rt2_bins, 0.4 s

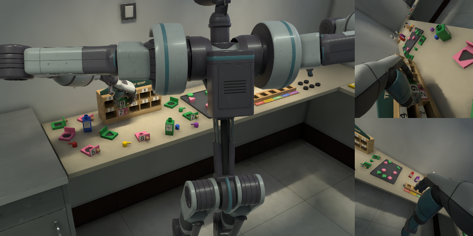R 386 -513 326, -1 0 -100, 97 23 -1, 119, tips 21 -14 152, 30 130 154, 6 130 155. L 543 329 117, 36 14 -92, -36 93 0, 31, tips 22 -24 153, 22 -94 155, 9 -56 78. Camera -1004 349 897, 85 -16 -49, -18 -98 2

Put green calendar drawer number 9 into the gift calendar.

0 128 128 128 128 128 128 0 128 128 128 128 128 128 128 128 128 129 128 127 128 128 128 186 127 151 133 125 105 133 128 128 128
